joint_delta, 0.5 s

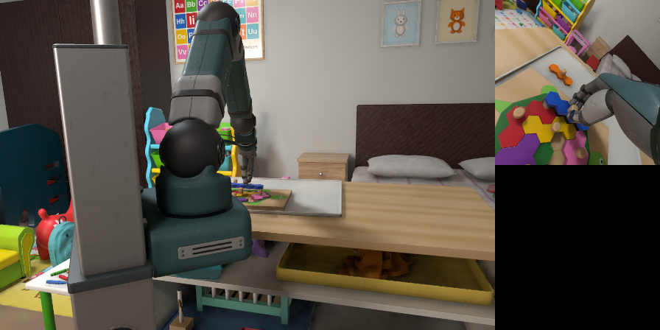R joints -58 36 103 5 5, 364 522 66, -5 2 -100, 59 81 -1, 9, tips 15 35 124, 23 59 125, 7 59 125. Torso joints 580. Base. Camera -102 -684 371, 36 91 -19, 93 -37 -3

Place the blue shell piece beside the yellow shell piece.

R501506503486494491t500504499i500499499m500498499 B500500500
